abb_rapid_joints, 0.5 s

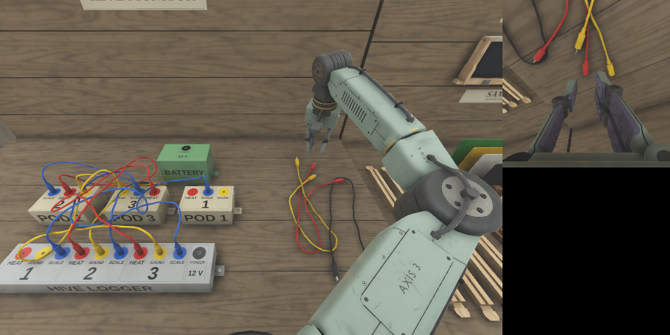R joints 57 100 -76 76 89 -99 46, 820 -207 106, 15 -8 -99, 45 89 0, 26. Torso joints 613. Base. Head 0 40. Camera 241 0 502, 77 0 -64, 0 -100 0
MoveAbsJ [57.0,99.5,-76.4,75.8,88.8,-98.8,45.9], vmax, fine, tool0;
g_MoveTo 25.9;
Set_torso [612.6];
Set_base [0.0,0.0,0.0];
Set_head [0.0,40.1];

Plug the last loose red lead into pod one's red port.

MoveAbsJ [57.8,97.8,-77.1,77.8,87.4,-97.6,47.9], vmax, fine, tool0;
